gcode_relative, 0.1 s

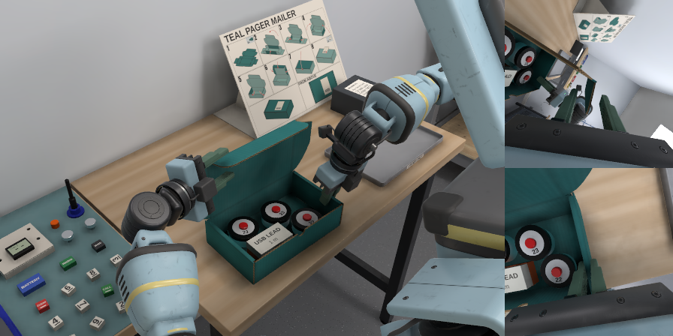R 482 -83 59, 26 -2 -97, -8 -100 0, 9. L 577 142 225, 16 -98 -8, 31 -3 95, 40. Base. Camera 0 658 824, 55 -56 -62, -71 -70 1

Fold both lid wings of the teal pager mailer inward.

T1 G91 G1 X0.0 Y0.0 Z0.0 A0.0 B0.0 C0.0 S0.0
T2 G91 G1 X0.5 Y6.7 Z0.1 A0.0 B0.4 C0.0 S40.3
